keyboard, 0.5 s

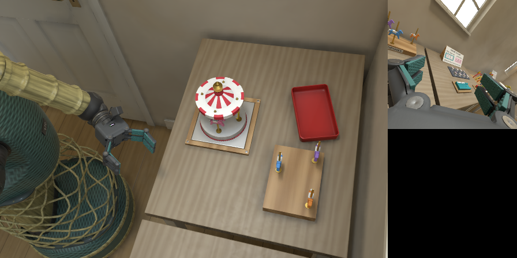R -302 972 482, 66 10 -74, -68 -33 -65, 112. Camera 1177, -13 86 50, 99 15 0

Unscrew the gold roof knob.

> d14 r6 w12 i5 e2 j2
